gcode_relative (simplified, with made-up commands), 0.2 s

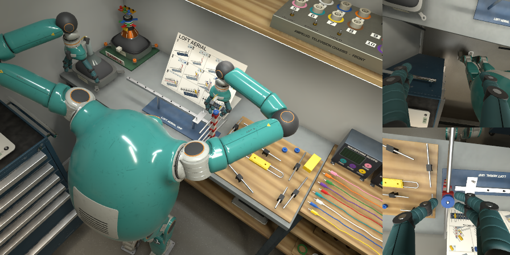R 411 -166 214, 0 0 -100, 2 100 0, 31, tips 0 -25 145, 12 24 146, -12 24 147. L 215 377 333, 0 0 -100, 0 -100 0, 126, tips 0 75 145, 12 -74 147, -12 -74 147. Base. Camera -432 -409 1186, 57 24 -78, 46 -89 6

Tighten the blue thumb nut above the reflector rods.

T1 G91 G1 X1.0 Y0.4 Z-0.1 A0.0 B0.0 C23.6 S31.5
